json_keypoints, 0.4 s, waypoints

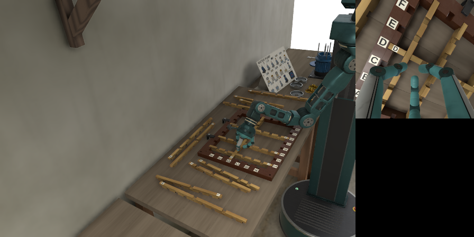R 406 -399 68, 1 -28 -96, -100 0 -1, 27, tips 0 -28 152, 16 9 150, -16 9 150. Base. Camera 1579 169 1072, -65 -55 -52, -58 80 -12
{"arm": {"points": [404.7, -366.3, 183.1, 429.1, -399.3, 67.9, 382.5, -399.3, 67.5], "thumb": [0.0, -27.7, 152.2], "index": [15.9, 9.2, 150.1], "middle": [-16.2, 9.3, 150.4]}, "base": [0.0, 0.0, 0.000]}

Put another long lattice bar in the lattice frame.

{"arm": {"points": [255.5, -410.9, 192.5, 283.7, -438.8, 76.0, 229.3, -438.8, 75.6], "thumb": [0.0, -25.8, 152.2], "index": [21.9, 12.2, 152.1], "middle": [-22.2, 12.3, 152.4]}, "base": [-0.1, 0.0, 0.000]}
